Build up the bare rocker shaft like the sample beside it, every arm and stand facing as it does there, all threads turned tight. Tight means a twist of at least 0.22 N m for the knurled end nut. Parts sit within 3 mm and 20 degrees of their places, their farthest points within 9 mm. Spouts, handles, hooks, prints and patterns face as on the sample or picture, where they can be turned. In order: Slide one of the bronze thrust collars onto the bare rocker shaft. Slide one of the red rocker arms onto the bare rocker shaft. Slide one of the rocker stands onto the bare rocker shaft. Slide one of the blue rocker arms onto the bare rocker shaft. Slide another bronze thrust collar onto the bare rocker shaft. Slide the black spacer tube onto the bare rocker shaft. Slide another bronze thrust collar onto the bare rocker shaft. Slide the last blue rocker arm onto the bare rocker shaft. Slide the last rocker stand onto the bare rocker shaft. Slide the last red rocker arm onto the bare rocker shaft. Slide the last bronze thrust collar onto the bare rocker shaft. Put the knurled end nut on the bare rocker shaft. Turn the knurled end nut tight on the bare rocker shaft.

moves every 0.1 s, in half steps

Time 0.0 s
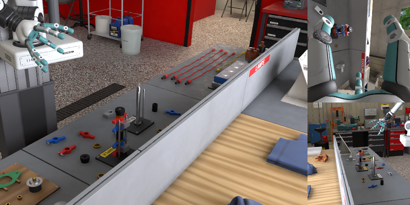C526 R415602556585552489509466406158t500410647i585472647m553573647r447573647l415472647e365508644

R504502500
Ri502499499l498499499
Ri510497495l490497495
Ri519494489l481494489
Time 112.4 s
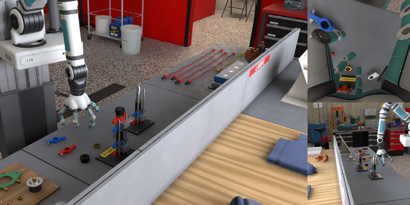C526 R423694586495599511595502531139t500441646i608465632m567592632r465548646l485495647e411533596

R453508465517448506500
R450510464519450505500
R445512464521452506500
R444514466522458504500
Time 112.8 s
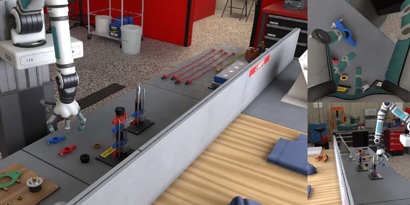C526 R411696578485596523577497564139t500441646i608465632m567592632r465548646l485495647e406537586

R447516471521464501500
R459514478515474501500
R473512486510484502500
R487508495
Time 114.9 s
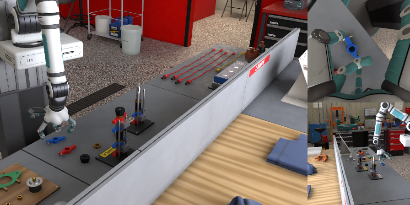C526 R402698574481593530565489575139t500441646i608465632m567592632r465548646l520507614e402542578

R502502501l501500494
R501510503l501500494
R498520506l500500494
R500526506l500500494
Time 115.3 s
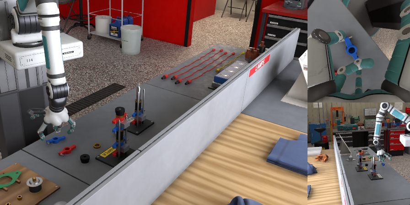C526 R402700575481593530565489575139t500441646i608465632m567592632r465548646l521507607e402543576

R501528503l500500494
R501524503l500500494
R502518501l500500494
Rl499500494
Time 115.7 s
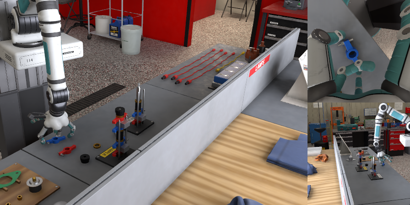C526 R401705575481593530565489575139t500441646i608465632m567592632r465548646l521507599e404547574

Rl499500494
hold
hold
Rt500510500r509488500
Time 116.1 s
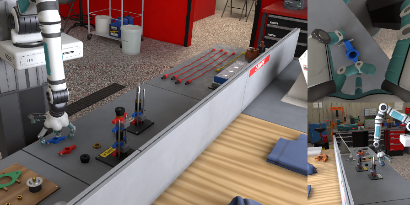C526 R401706575481593530565489575139t500441646i608465632m567592632r465548646l520506593e404548574

hold
Rr508489500
Rt500504500r505493500
Rt500507500r507489499
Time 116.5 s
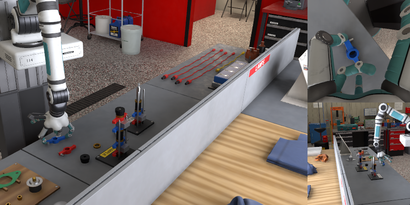C526 R401706575481593530565489575127t500448647i608465632m567592632r473539647l520506593e404548574

Rt500511499r507487499
Rt500514498r507485497
Rt500516497r507482496
Rt500517496r506481495
Rt500518496r505480496
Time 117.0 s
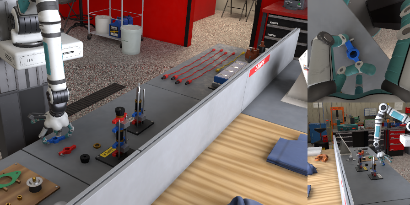C526 R401705575481593530565489575125t500450647i608465632m567592632r473539648l520506593e404548574

hold
hold
R502488501
R504472501497502501500
